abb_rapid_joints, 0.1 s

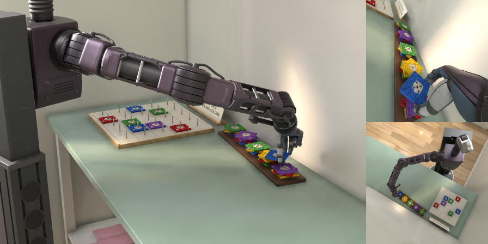R joints 61 76 -80 59 125 -44 -56, 476 -518 70, 0 0 -100, 94 33 0, 55, tips 13 5 104, 20 72 105, 5 72 105, -9 34 50, -18 34 45. Torso joints 670. Base. Camera -774 -1384 717, 66 67 -34, 71 -70 -1
MoveAbsJ [61.0,75.8,-80.3,58.7,125.4,-44.3,-55.6], vmax, fine, tool0;
g_MoveTo 54.5;
Set_thumb [13.2,4.8,104.5];
Set_index [19.6,71.9,105.1];
Set_middle [5.2,72.0,105.0];
Set_ring [-8.7,34.3,50.2];
Set_little [-18.0,34.2,45.2];
Set_torso [670.0];
Set_base [0.0,0.0,0.0];

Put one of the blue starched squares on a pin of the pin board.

MoveAbsJ [61.4,80.9,-81.3,75.2,118.5,-40.3,-46.8], vmax, fine, tool0;
g_MoveTo 39.6;
Set_thumb [13.5,11.9,104.5];
Set_index [19.3,69.6,105.1];
Set_middle [5.2,68.0,104.7];
Set_ring [-8.9,34.5,50.1];
Set_little [-17.6,34.2,45.0];
Set_base [-0.2,0.1,0.0];
